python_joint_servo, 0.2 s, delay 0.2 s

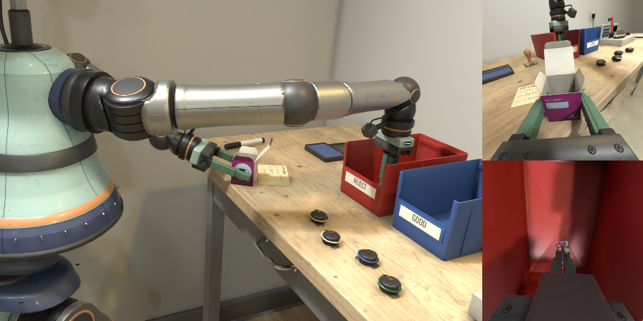R joints 110 73 -119 38 101 -89 10, 370 -690 29, 0 1 -100, -72 -69 0, 3. L joints 89 -23 -119 75 148 18 134, 331 -372 27, 13 -96 -27, -99 -13 -1, 55. Torso joints 305. Camera -696 -694 480, 88 29 -37, 34 -94 6
right.servo_j([1.928, 1.271, -2.077, 0.671, 1.768, -1.555, 0.182])
right.gripper.move(0.003)
left.servo_j([1.557, -0.404, -2.074, 1.317, 2.579, 0.321, 2.342])
left.gripper.move(0.055)
torso.move(0.305)

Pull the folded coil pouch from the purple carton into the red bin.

right.servo_j([1.929, 1.271, -2.077, 0.671, 1.767, -1.556, 0.182])
right.gripper.move(0.004)
left.gripper.move(0.052)
